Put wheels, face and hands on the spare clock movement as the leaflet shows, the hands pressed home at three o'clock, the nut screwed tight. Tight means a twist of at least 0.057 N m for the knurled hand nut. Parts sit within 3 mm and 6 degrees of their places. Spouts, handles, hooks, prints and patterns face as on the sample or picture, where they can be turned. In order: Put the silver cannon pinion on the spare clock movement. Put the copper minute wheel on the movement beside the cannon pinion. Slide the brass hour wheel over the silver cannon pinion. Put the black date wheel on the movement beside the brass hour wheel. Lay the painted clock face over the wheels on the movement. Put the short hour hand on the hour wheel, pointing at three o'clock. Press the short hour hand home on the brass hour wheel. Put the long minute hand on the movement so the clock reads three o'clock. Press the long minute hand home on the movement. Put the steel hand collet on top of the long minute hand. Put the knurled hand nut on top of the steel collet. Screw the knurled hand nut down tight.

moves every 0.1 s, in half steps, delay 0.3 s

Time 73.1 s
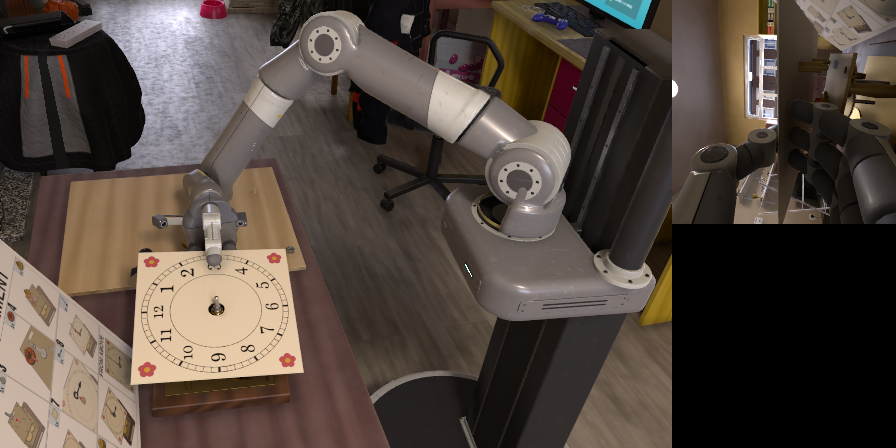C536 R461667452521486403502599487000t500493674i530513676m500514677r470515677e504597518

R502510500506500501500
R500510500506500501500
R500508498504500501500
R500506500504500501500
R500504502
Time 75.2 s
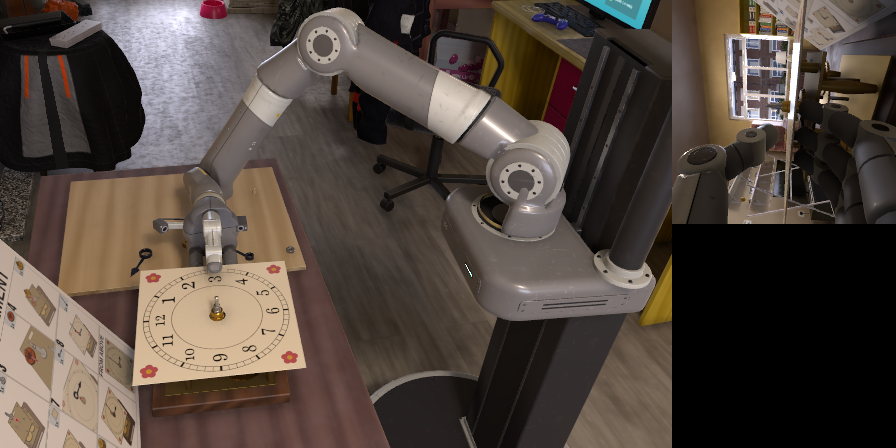C536 R461673451521496402500600496019t500481675i530524678m500523678r470523678e504595515

R498500509i500499500
R496498519
R493498534
R489494547
R489482553
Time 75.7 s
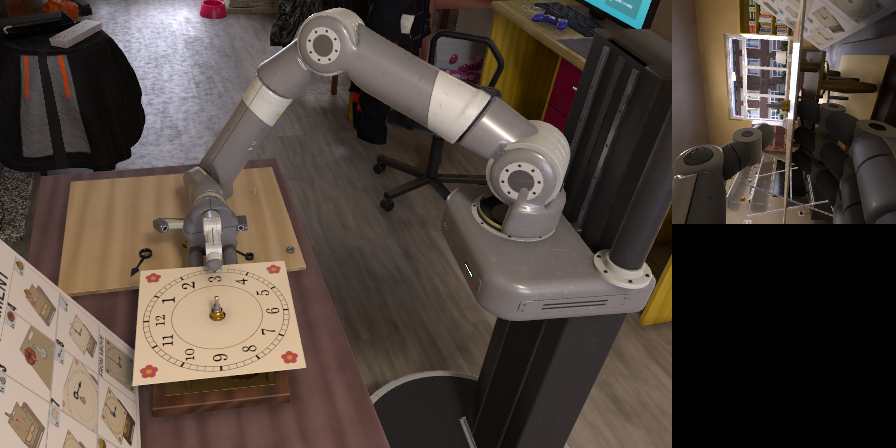C536 R461673452521496402500600496020t500478676i530521678m500521678r470521678e504595515

R490470551
R494466538
R497472523
R496484509
hold
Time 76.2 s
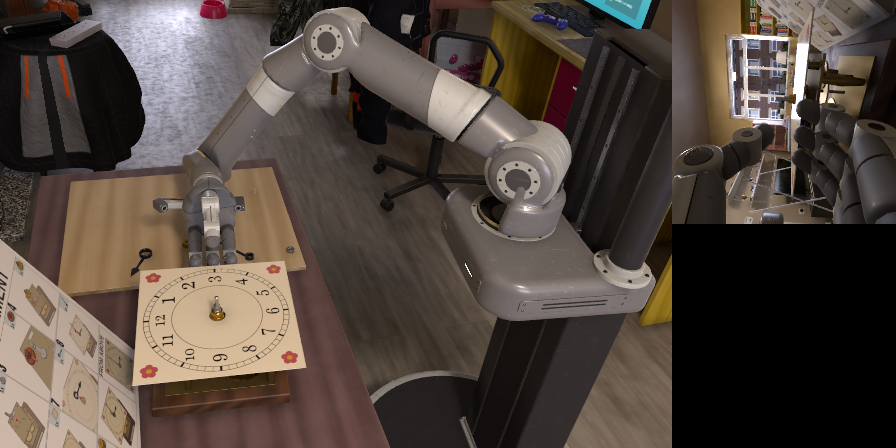C536 R458669464521497402500600496020t500477676i530521678m500521678r470521678e507596522

hold
hold
R502500500t500499500i500501500m500501500r500501500
Rt500490503i500514504m500510503r500514504
Rt500467507i500547505m500532506r500547505
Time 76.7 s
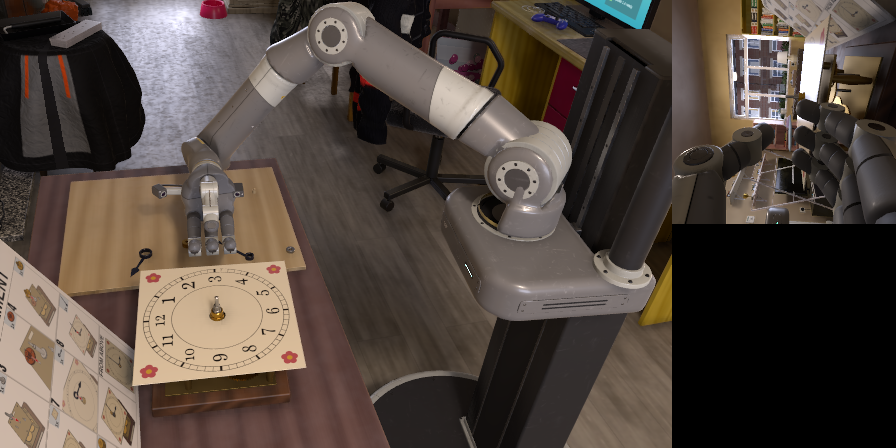C536 R457665468521496402500600496020t500477676i530521678m500521678r470521678e508594523

Rt500445504i500577494m500549504r500578494
Rt500445498i500582477m500557496r500582477
Rt500457493i500557475m500540494r500557475
Rt500477494
Rt500489496i500511491r500511491
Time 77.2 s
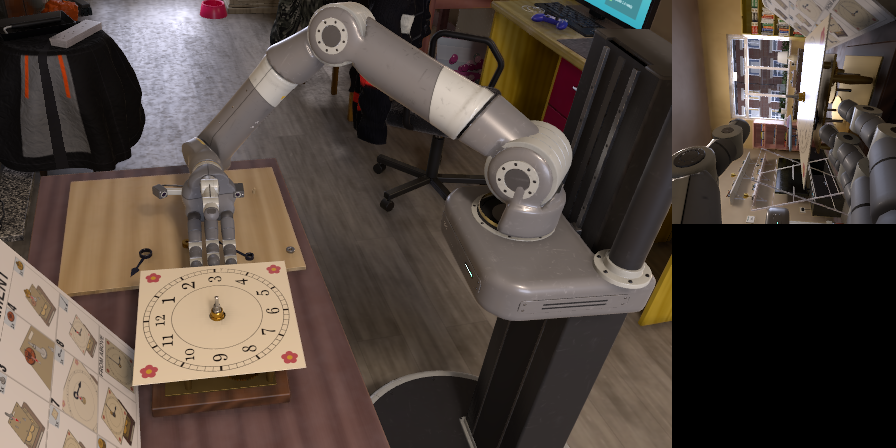C536 R457665467521496402500600496097t500440683i530581681m500560684r470582681e508594523

Rm500502499r500504496
Rt500502498i500502498m500497499
R500496500t500510499m500489500
R500490500502498500500t500510499m500489499
R500482500505496503500t500510499m500489499
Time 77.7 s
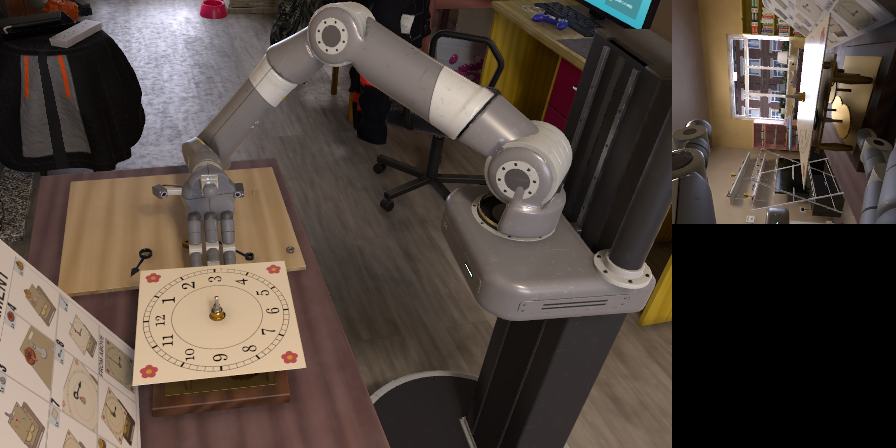C536 R457665468521496402500600496152t500409677i530621661m500590678r470623658e508594523

R500476500507496507500t500508500m500489500
R498470500511492512500t500507500m500488500
R496468501513490516500t500506500m500487500
R492474502516488517500t500507500m500488500
R489486506518486517500t500507499m500488500
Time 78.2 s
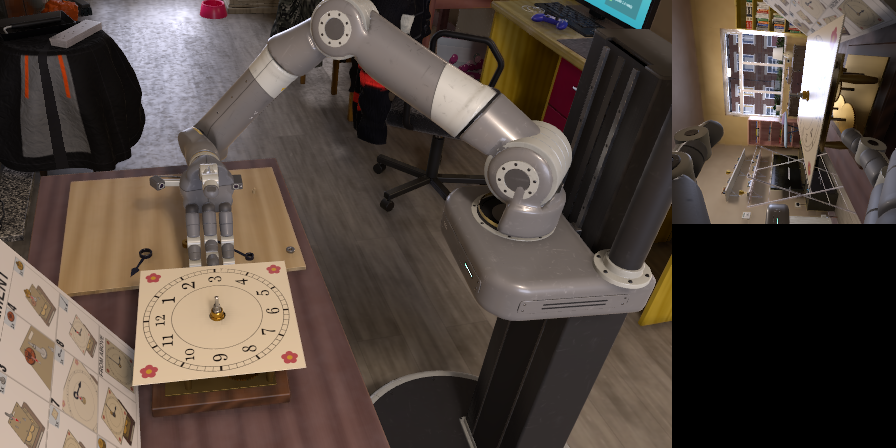C536 R457661468523501403497600501125t500423676i530622660m500572678r470624657e509591522

R482500512518486519500t500508499m500488500
R476510513518486519500t500508499m500488499
R476514513518488519500t500509500m500488494
R476516513518488519500t500510500m500488488
R475518515518488519500t500510500m500487484
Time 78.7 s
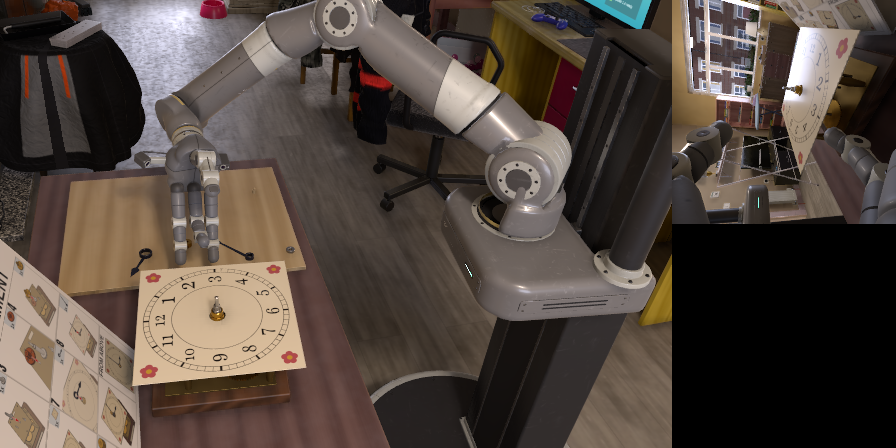C536 R454658470533522408479597515096t500434676i530622660m500552678r470624657e510585518

R475518515518486519500t500510500m500489488
R475518515518486519500t500510499m500490494
R475518515518488519500t500512491m500498498
R477518515518488519500t500512487m500495500
R476518513520488518500t500512484
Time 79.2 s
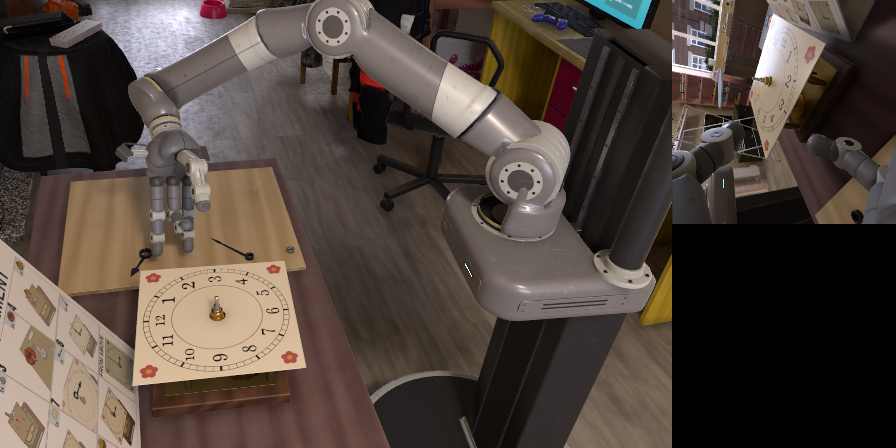C536 R447663474539543418460587527062t500447676i530622659m500532661r470624657e507587514

R476518513520488518500t500511489
R476516513518486519500t500509494
R477518515518486519500t500507499
R477518515518488519500t500495505m500497499r500500501
R477518515518488519500t500502501i500499500m500488495r500497503
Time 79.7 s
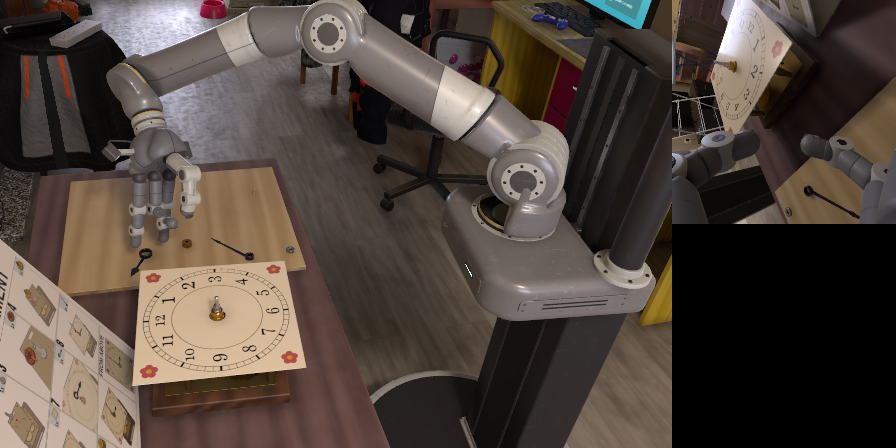C536 R441669478538563433442573536037t500466658i530622659m500526660r470624657e505588509

R476518513519486521500i500504497m500501500r500500501
R476518513521486520500
R477518515520488518500i500504497r500501499
R477518515518488519500i500503497
R477518515518486519500r500502498
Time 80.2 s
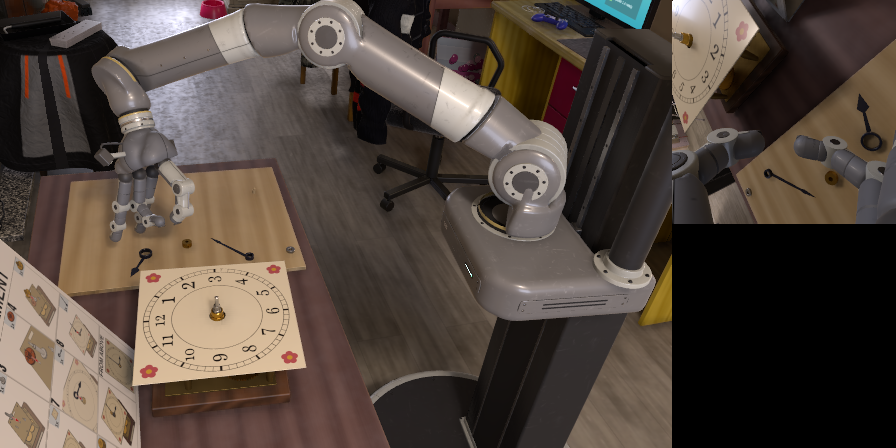C536 R434674483533580450425555538029t500470659i530621661m500522659r470624658e503587504

R478518513519486521500
R478518513519488521500
R479518515520488518500
R477520515520488518500
R476520513519488521500
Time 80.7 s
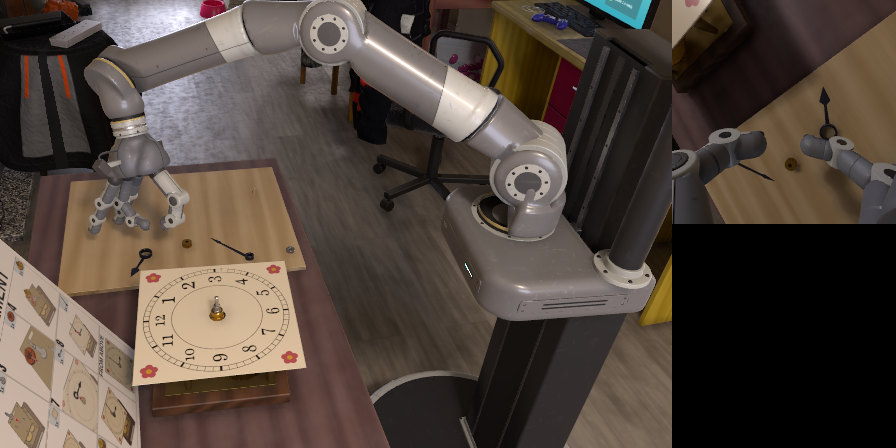C536 R427680487522592468412533535032t500471658i530625657m500526660r470622659e504584499

R479518515519486521500
R482520512518486519500
R486522509518488519500
R491520506518490517500
R496518503515490515500
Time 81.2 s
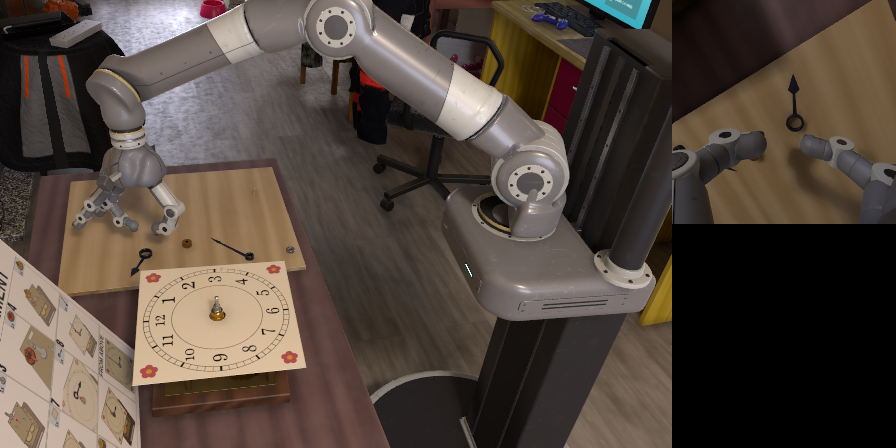C536 R420686492508599487404511527032t500471658i530625657m500526660r470623659e505579494

R498512498510492510500
R502508500505496505500
R500504500
R500502500500500502500
hold
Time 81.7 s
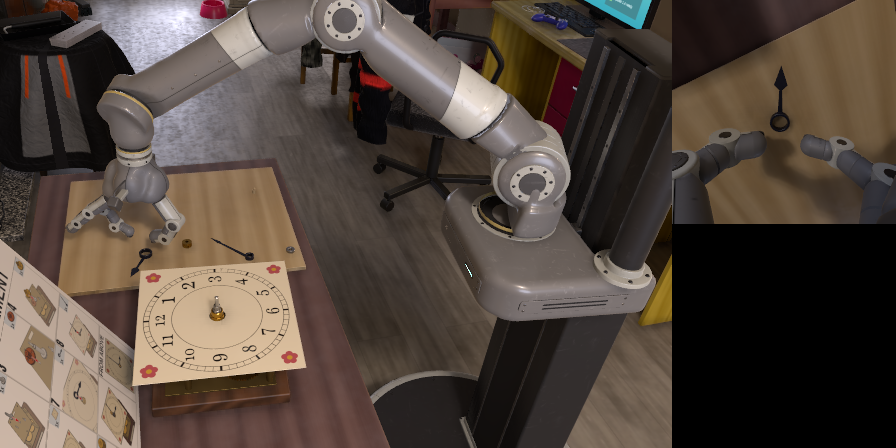C536 R418690493496600500402496519032t500471658i530625656m500526660r470623659e508574490

hold
R502510500
R504520497
R504532497
R502538498
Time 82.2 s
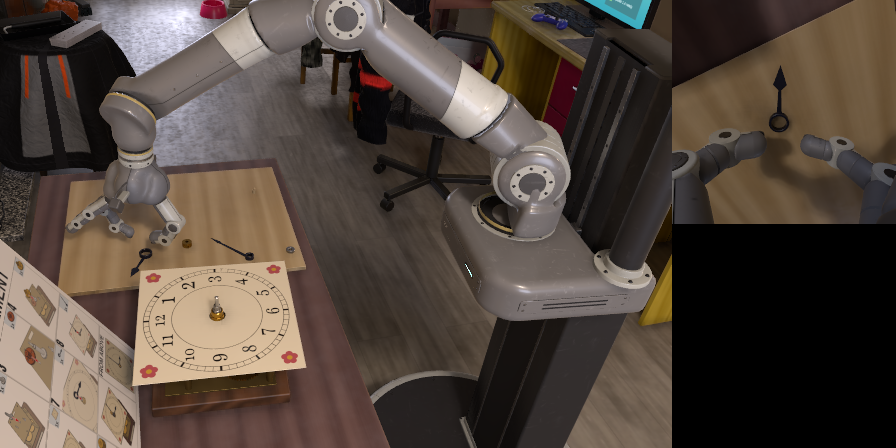C536 R418691493495600501402495519032t500471658i530625656m500526660r470623659e508574489

R502532498
R500518500
hold
hold
Rt500505500m500496500r500502498
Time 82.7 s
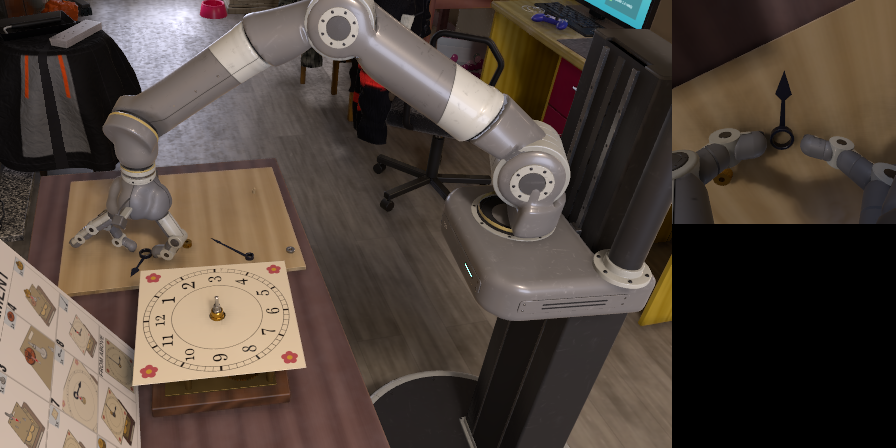C536 R419699493495600501402495519032t500471658i530625656m500526660r470623659e506577489

Rm500495500
Rt500505500m500495500
Rt500503500m500495500
Rt500503500m500495500
Rt500503500m500495500
Rt500499499m500499499
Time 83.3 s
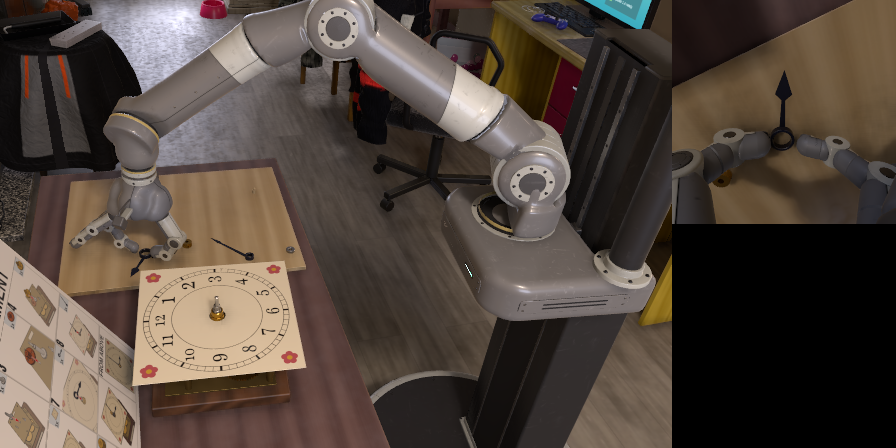C536 R419700493495600501402495519023t500475658i530625656m500522660r470622660e506577490

Rt500501499i500496503m500496498r500501499
Rt500501498i500493506m500496497r500497502
Rt500503498i500493506m500495498r500495504
Ri500492506r500496503
Rt500503499i500492506r500499501
Ri500492506r500500499
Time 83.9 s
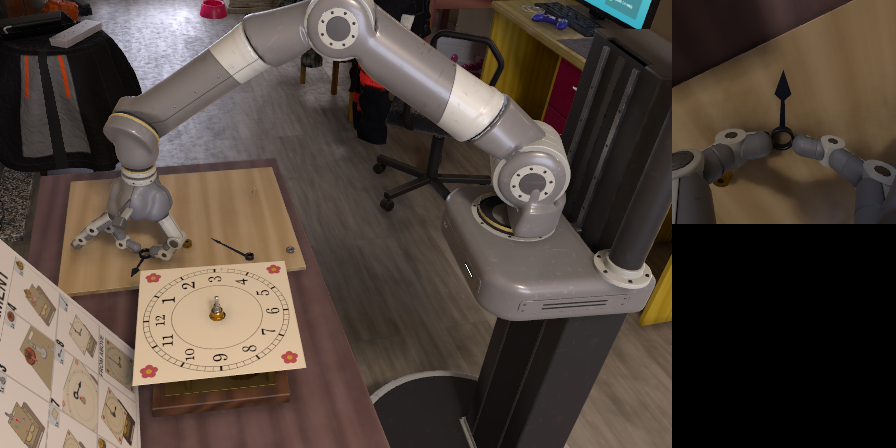C536 R419699493495600501402495519019t500476658i530621659m500518660r470619662e506577490

Ri500492505r500501499
R500498500i500493504
R500492500500502500500i500495503r500494503
R500480500500508500500
R502470500500514500500t500504499i500497502m500495498r500494504
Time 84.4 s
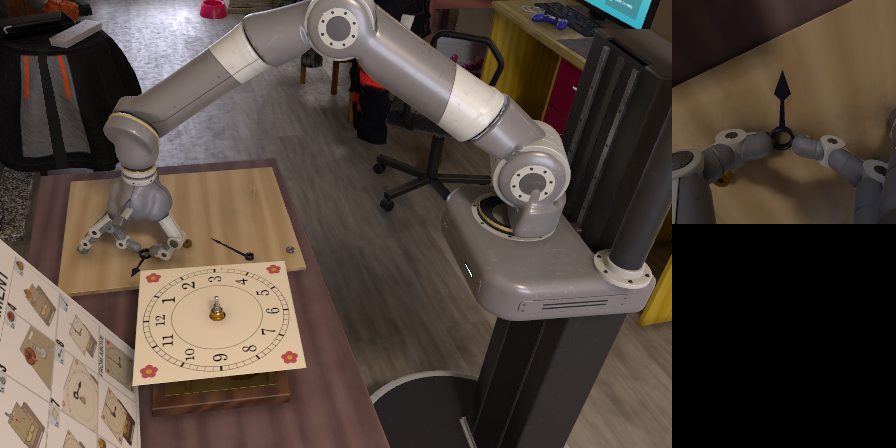C536 R419699493495600501402495519018t500477658i530610668m500518659r470613667e506577490

R500460500500522500500i500495503m500494498r500492504
R500456498500530500500i500494503r500492505
R500452498500534500500t500504498i500495503r500492504
R502452498502536500500i500495502r500494503
R505454495502536500500
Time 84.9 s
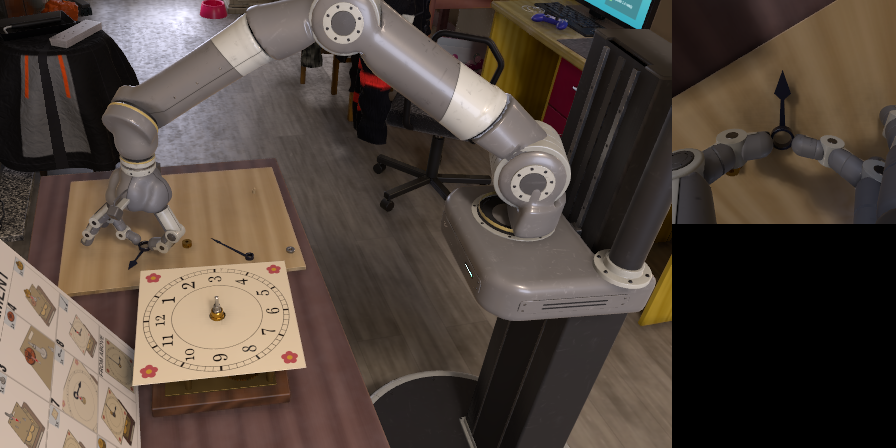C536 R419693493495600501405495530017t500477658i530603672m500518660r470605671e508574488

R507460486500536498500
R514470481500536498500i500498501r500498501
R519478472500536500500
R526482466500538500500
R527482462500536500500
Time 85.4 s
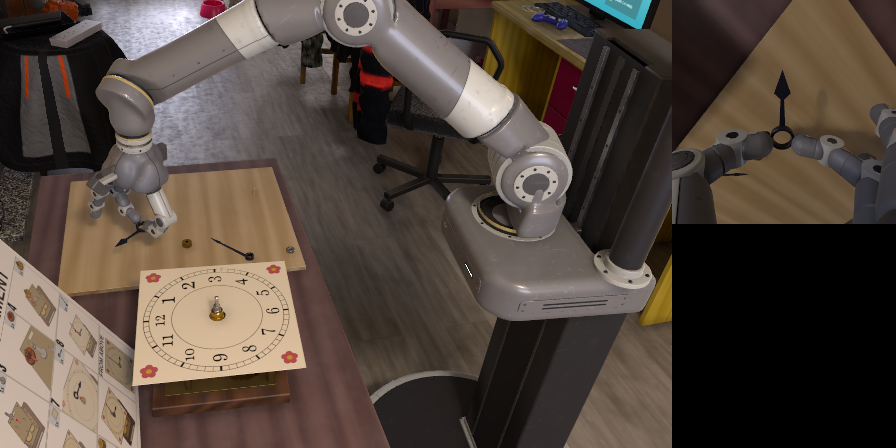C536 R420681491496600503420495560017t500477658i530596676m500518660r470596676e511568483

R526486460500536500500
R527486462500536500500
R527486462500536498500
R527486464500536498500
R527486462500536500500
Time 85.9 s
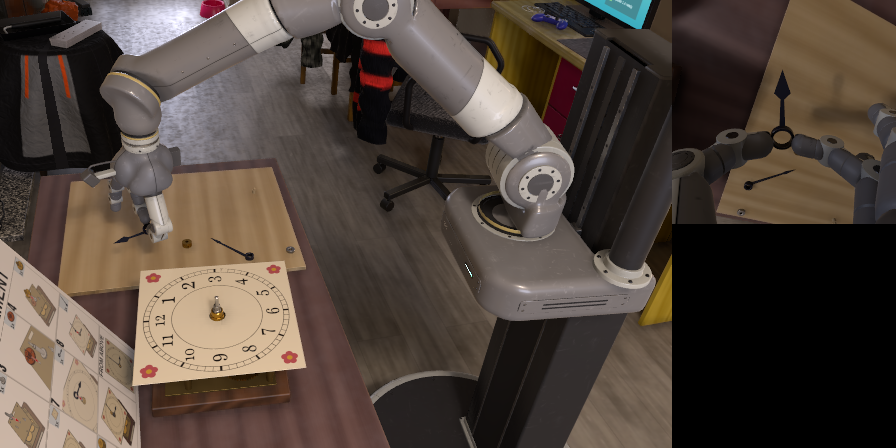C536 R427676482497600504447495584017t500477658i530595676m500518660r470595676e517562474

R529484461500536500500
R529484461500536498500
R527486462500536498500
R527486462502536500500
R529486461502536500500
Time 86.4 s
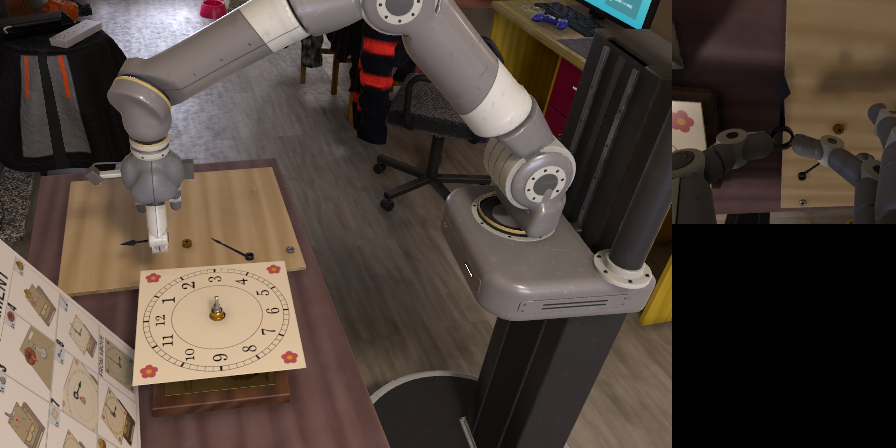C536 R434672471498600505479495598017t500477658i530595676m500518660r470595676e523557467

R527486462500536500500
R527486462500536500500
R527484462500536498500
R527484462500536498500
R527486462500536500500
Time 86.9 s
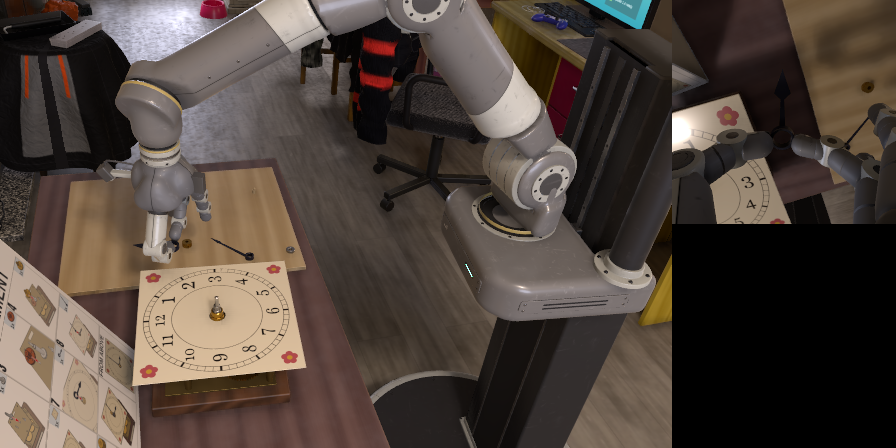C536 R442668461500600506515495599017t500477658i530594676m500518660r470595676e529553460

R527486464500536500500
R527486462500536500500
R527486462500536500500
R529486461500536498500
R529486463500536498500
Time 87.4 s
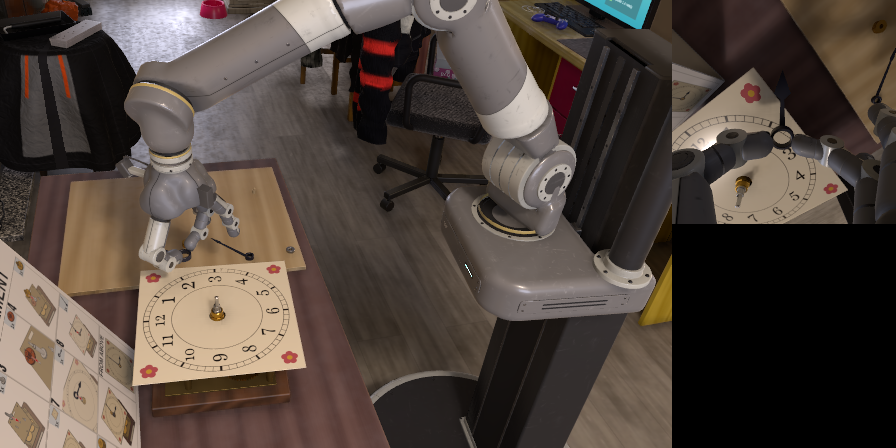C536 R450663450502600505548495587017t500477658i530594676m500518660r470595676e536550454

R527486464500536500500
R527484462500536500500
R527484462500536500500
R527488462500536500500
R526492466500536498500
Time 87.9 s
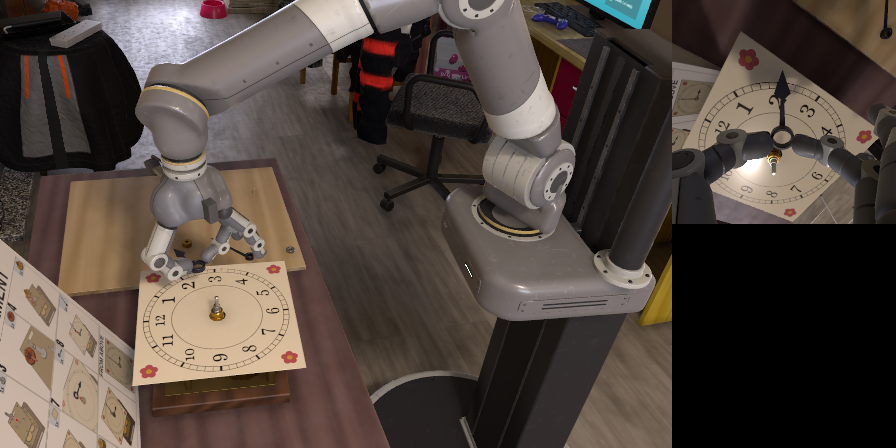C536 R457660440504600504576495565017t500477658i530594676m500518660r470595676e543547450

R523494471500536498500
R516502478500532500500
R511508485500526500500
R505510493500518500500
R500508498500510500500
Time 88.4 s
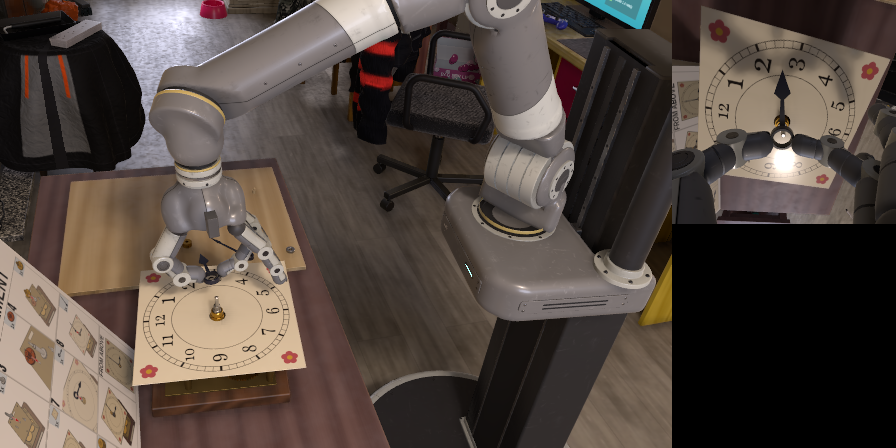C536 R464657430505600502594495535017t500477658i530594676m500518660r470595676e549546446

R500506500500504500500
R500502500500502500500
hold
hold
R502510500502502502500
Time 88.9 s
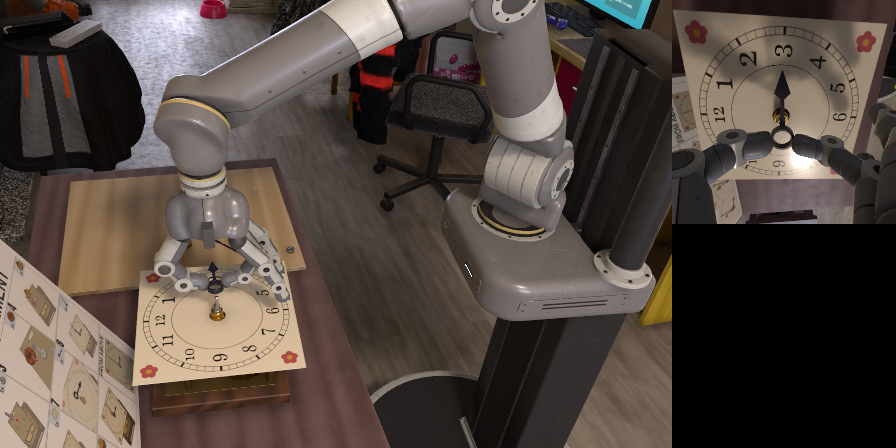C536 R466659428505600501598495519017t500477658i530594676m500518660r470595676e549546444

R502520498507506503500
R502534498507504503500
R500544498504502501500
R500536500
R500520500
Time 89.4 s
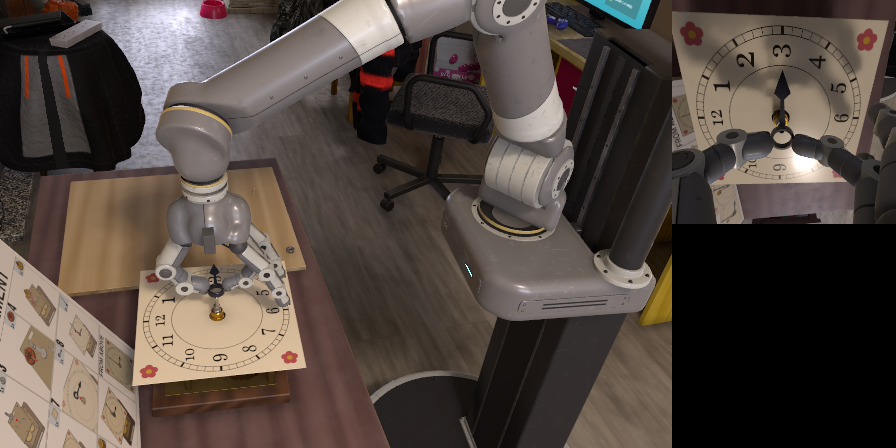C536 R466661427504600503598495517017t500477658i530594676m500518660r470595676e549547443

R502510500
hold
R500502502
hold
R498500500
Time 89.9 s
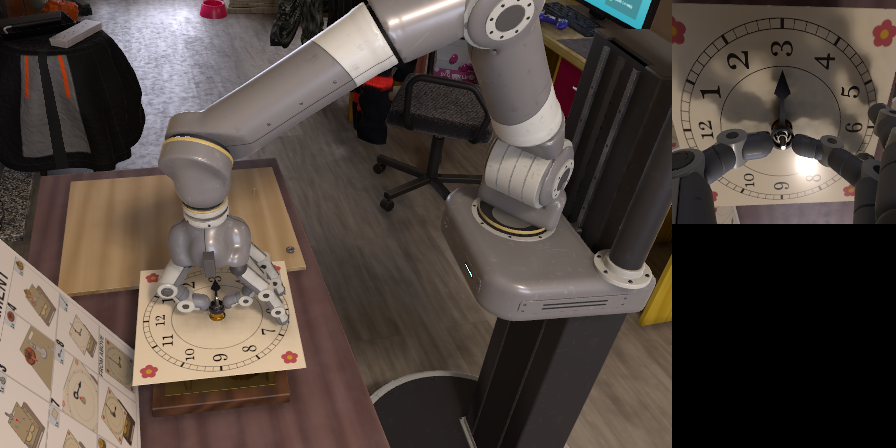C536 R466669427504600505599495516017t500477658i530594676m500518660r470595676e547549440

hold
R500502498
R502502498
R504500499
R503500504
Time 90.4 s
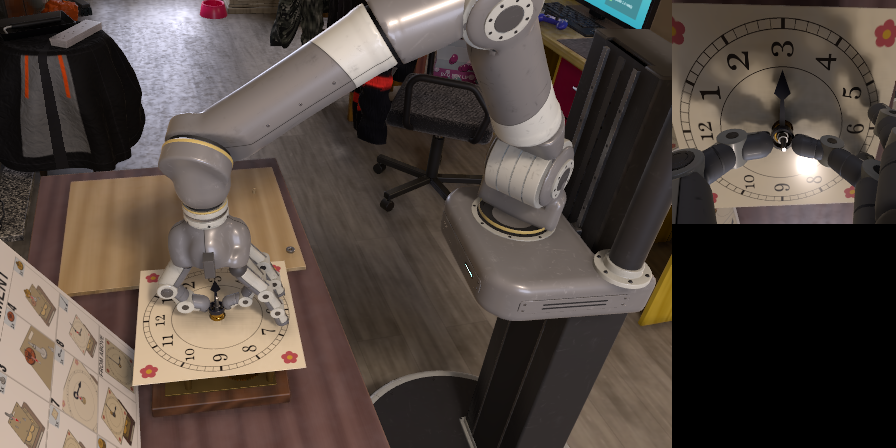C536 R466669427504600505599495516017t500477658i530594676m500518660r470595676e547550440

hold
R498502502
R498504500
R498504498
R500504500
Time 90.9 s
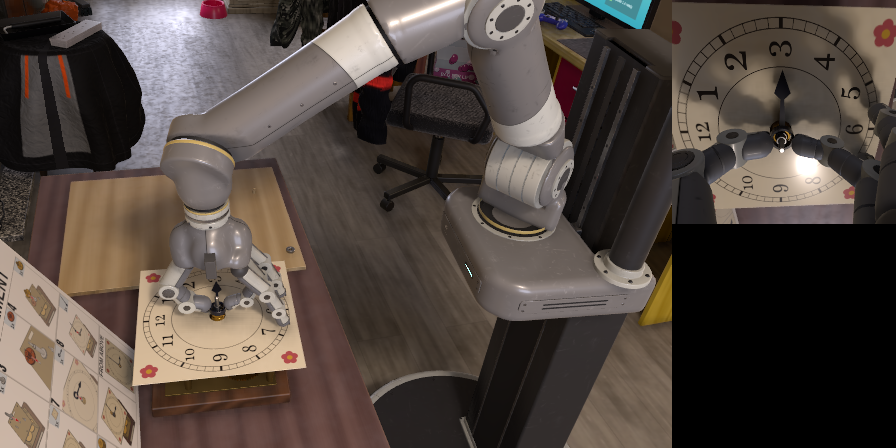C536 R466670427504600505599495516017t500477658i530594676m500518660r470595676e547550440

R500506500
hold
R500502500
R500502500500500502500
hold
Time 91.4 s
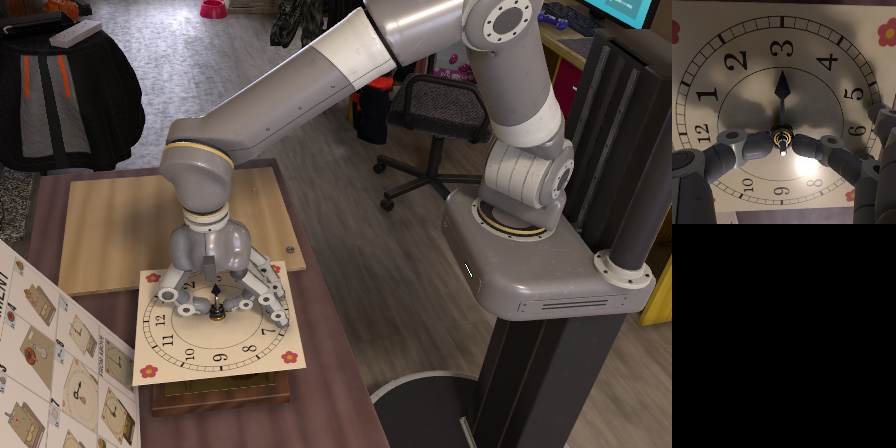C536 R466671427504600505599495516017t500477658i530594676m500518660r470595676e546550439

hold
Rt500508496i500505497m500487493r500504498
Rt500514493i500507497m500478487r500506497
R500504500t500518490i500504498m500472481r500503498
R502504500i500499501r500499500
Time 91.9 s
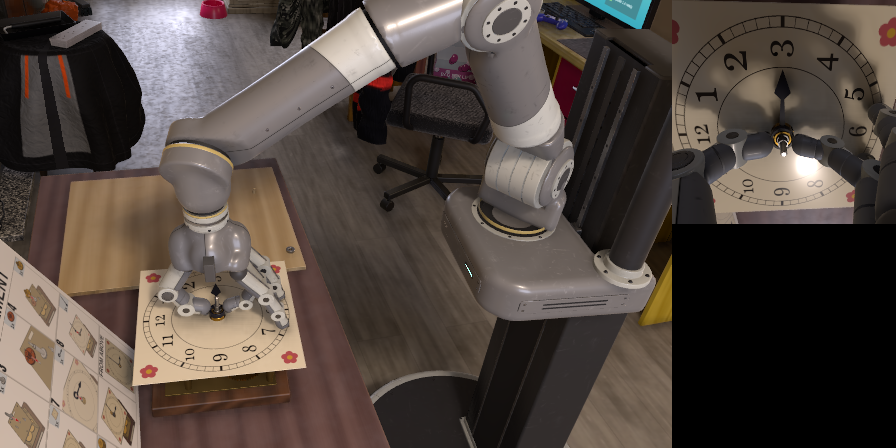C536 R466671427504600505599495516017t500477658i530595676m500518660r470595676e546550439

R502508500t500518490i500496502m500471481r500497502
R500514500i500496502r500496502
R500520500
R502526500
hold
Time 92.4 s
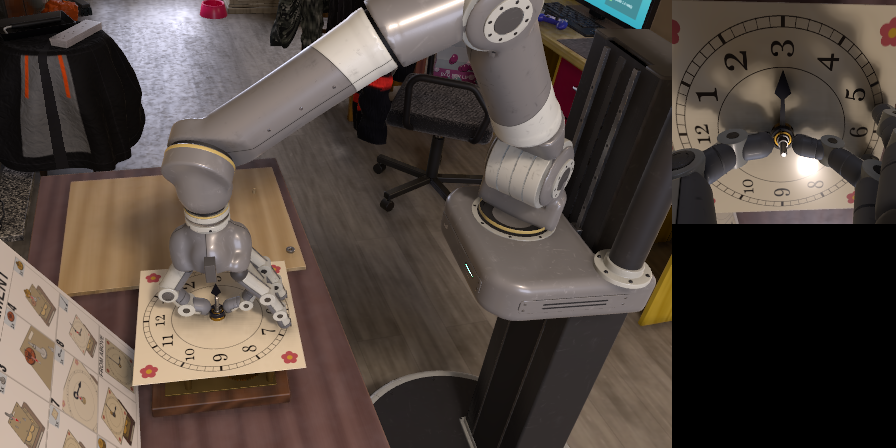C536 R466671427503600505599496516017t500478658i530597675m500518660r470599674e546550439

R502522500
R502514500
R502506500t500514493m500477487r500497502
R502504500t500505498m500491497r500499500
R502502500t500499500i500501500m500501500r500501500
Rt500498500i500501500m500502500
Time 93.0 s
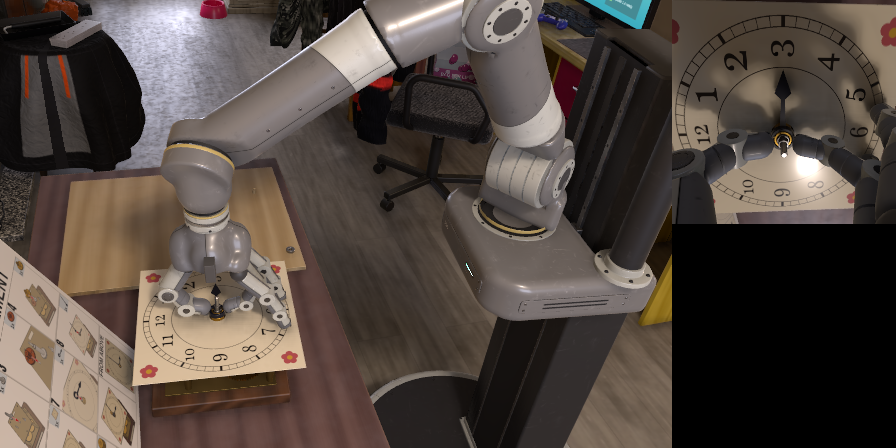C536 R466671427503600505599496516017t500478658i530596676m500518660r470599674e546550439

R500500500t500496500m500504500
R500496500t500495500m500505500
R500488500t500497500
R500468500i500505497m500503500r500504497
R500450500i500514492m500502500r500514491
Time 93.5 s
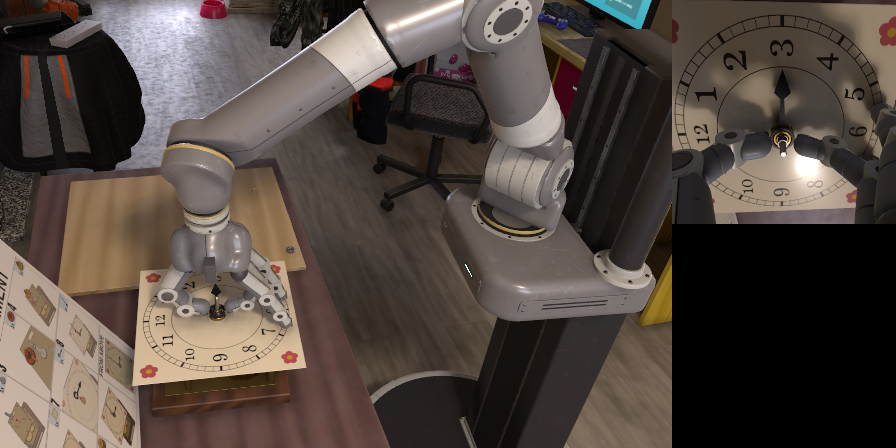C536 R466671427504600505599496516022t500475658i530597676m500520660r470600674e546550439

R500448500i500520487r500516490
R500460500i500519487r500518488
R498478500i500513490r500512491
Ri500508493r500508494
R500500500
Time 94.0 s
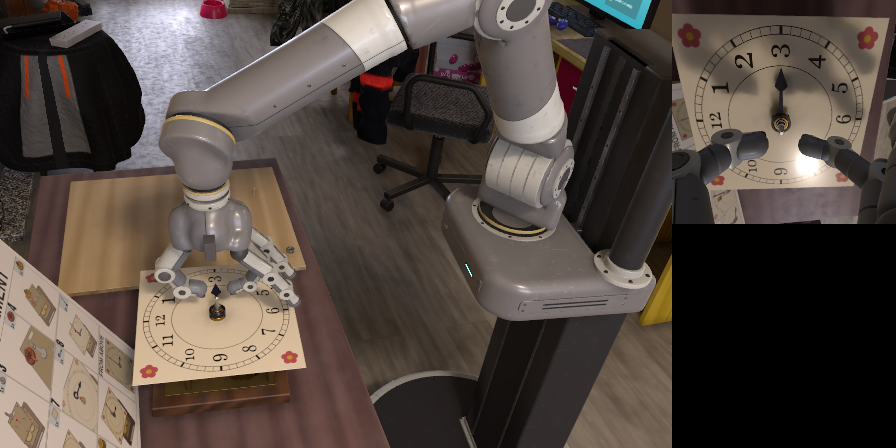C536 R466661427503600505599496516028t500473658i530613666m500524660r470613666e550547442

Ri500503498r500502498
hold
Rr500501499
Rt500504500m500495500
R500504502t500505500
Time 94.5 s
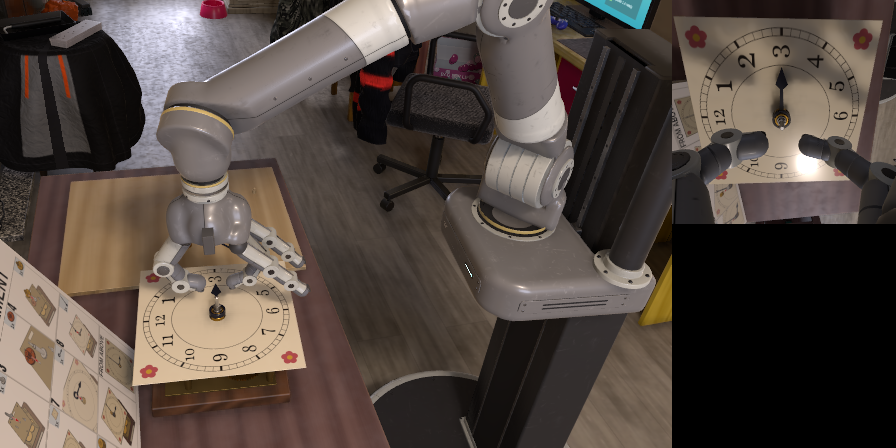C536 R466659427503600505599496516028t500473658i530625657m500524660r470624658e551546442

R500510502498500500500m500495500
R500516500t500504500m500496500
R498520500498500500500t500503500m500498500
R498522500496500499500t500500499m500497499
R498522502t500504497i500497502m500490495r500495504
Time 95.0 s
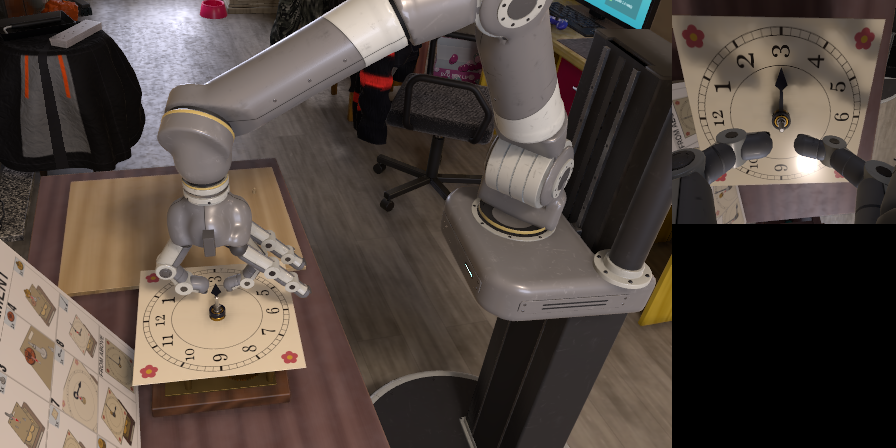C536 R466660427503600505599496516019t500477658i530624657m500519660r470625657e550547442

R500522502496500501500t500501500i500499500m500497499r500499500
R500522500496500501500t500501501i500501499m500503501r500501499
R500516500
R498510500
R500504500
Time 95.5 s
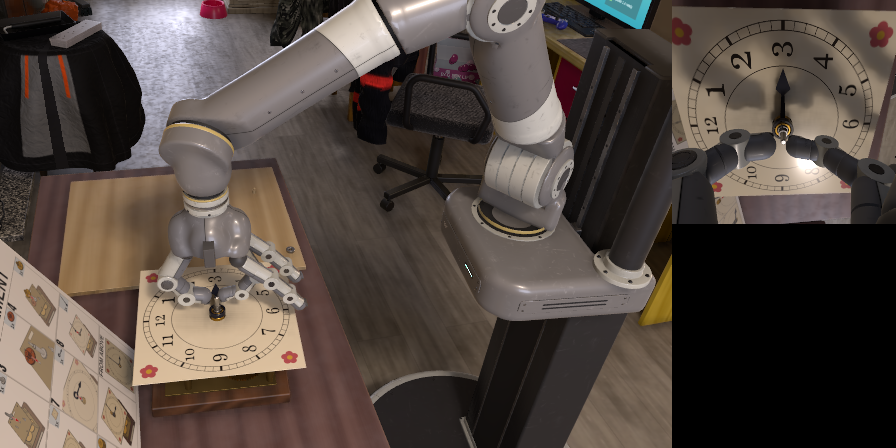C536 R466667427503600502599496516009t500480657i530622659m500513658r470622659e548548442

hold
R500500500498500500500
hold
hold
hold
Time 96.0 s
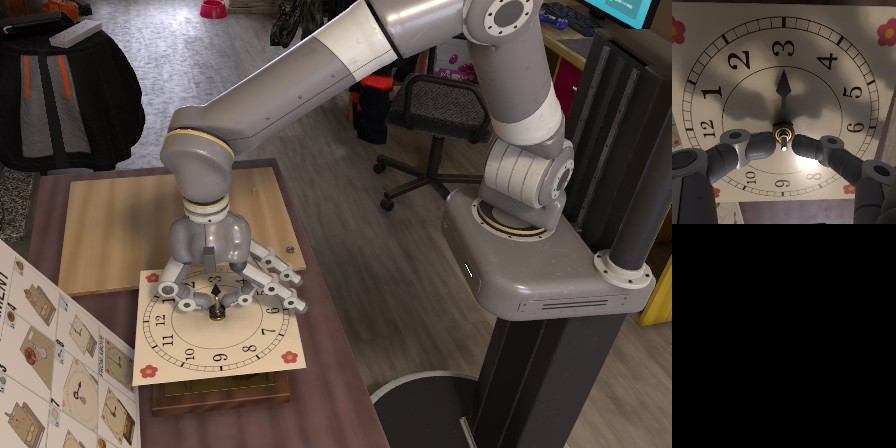C536 R466669427503600501599496516014t500480658i530625657m500517660r470625657e547549441

R500502500
R500506502
R500512502
R502516500e492502502
R502520500
R502526500
